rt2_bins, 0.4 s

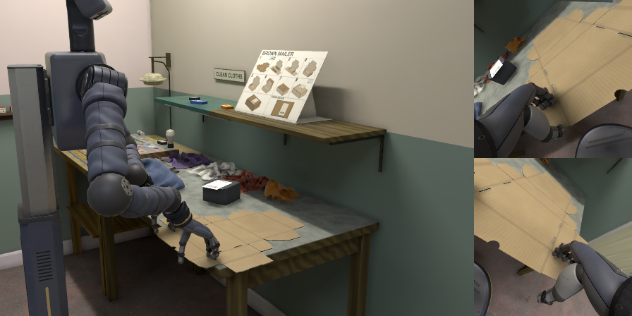R 304 -233 20, -7 -1 -100, 99 16 -7, 86, tips 15 -2 125, 21 96 125, 4 101 125, -12 97 122, -27 94 107. L 282 26 19, -7 -2 -100, -98 -16 8, 47, tips 15 -16 124, 21 -77 126, 4 -79 125, -12 -78 122, -27 -80 109. Base. Camera -126 -1492 651, 40 89 -24, 91 -41 0

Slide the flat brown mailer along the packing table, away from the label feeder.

0 127 127 128 128 128 128 69 128 128 128 127 128 129 128 125 128 128 128 128 128 128 128 128 128 129 128 128 127 130 128 128 128 128 128 128 128 129 128 128 128 128 128 128 128 128 128 128
